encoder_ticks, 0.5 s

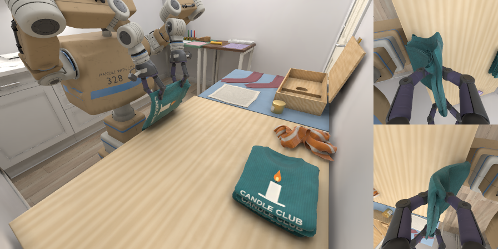R joints 133 12 -95 111 -69 23 10, 358 -51 164, 20 18 -96, -97 -10 -22, 3, tips 0 -11 144, 0 8 144. L joints 133 22 -95 119 -70 23 7, 357 101 165, 19 -19 -96, 97 -10 21, 3, tips 0 9 143, 0 -10 144. Torso joints 371. Base. Camera 819 -503 468, -47 67 -57, 82 57 -1
3564,2180,965,3316,1262,2308,2156,3,0,-11,144,0,8,144,3566,2299,965,3402,1251,2313,2126,3,0,9,143,0,-10,144,371,0,0,2048

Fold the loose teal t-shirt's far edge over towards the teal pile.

3566,2180,967,3319,1261,2308,2159,0,0,10,132,0,-23,124,3568,2299,966,3404,1250,2313,2127,0,0,-10,132,0,22,124,371,76,-18,2048
